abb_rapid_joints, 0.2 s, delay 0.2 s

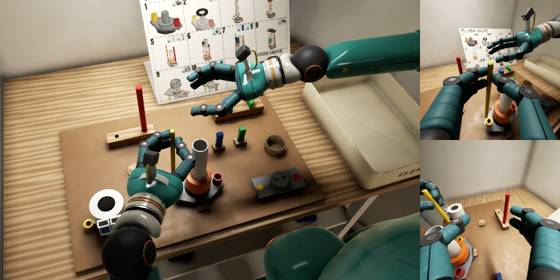R joints 45 81 -48 117 -90 10 -101, 518 -185 223, 62 70 -35, 74 -67 -1, 68, tips 0 -43 145, 12 42 146, -12 42 146. L joints 24 3 -16 121 -137 60 -114, 459 -61 228, 53 -83 -18, -84 -54 0, 3, tips 0 10 145, 12 -10 146, -12 -11 146. Torso joints 478. Base. Camera 145 207 770, 39 -47 -79, -72 -69 6
T_ROB_R: MoveAbsJ [45.0,81.4,-47.8,117.2,-89.6,10.1,-101.1], vmax, fine, tool0;
T_ROB_R: g_MoveTo 68.1;
T_ROB_R: Set_thumb [0.0,-43.3,145.1];
T_ROB_R: Set_index [11.5,41.9,146.2];
T_ROB_R: Set_middle [-11.5,42.0,146.4];
T_ROB_L: MoveAbsJ [24.2,3.3,-15.9,121.4,-137.3,59.6,-114.0], vmax, fine, tool0;
T_ROB_L: g_MoveTo 2.6;
T_ROB_L: Set_thumb [0.0,9.5,144.6];
T_ROB_L: Set_index [11.5,-9.6,146.4];
T_ROB_L: Set_middle [-11.5,-10.7,146.1];
Set_torso [478.1];
Set_base [0.0,0.0,0.0];

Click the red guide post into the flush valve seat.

T_ROB_R: MoveAbsJ [35.4,55.8,-29.4,95.0,-66.5,22.0,-143.7], vmax, fine, tool0;
T_ROB_R: g_MoveTo 68.6;
T_ROB_R: Set_thumb [0.0,-43.5,145.1];
T_ROB_R: Set_index [11.5,42.2,146.2];
T_ROB_R: Set_middle [-11.5,42.3,146.5];
T_ROB_L: MoveAbsJ [23.4,3.6,-16.1,120.6,-136.4,58.5,-115.1], vmax, fine, tool0;
T_ROB_L: g_MoveTo 0.0;
T_ROB_L: Set_thumb [0.0,-8.7,135.5];
T_ROB_L: Set_index [11.5,8.1,137.6];
T_ROB_L: Set_middle [-11.5,4.1,139.7];
Set_base [-0.1,0.0,0.0];
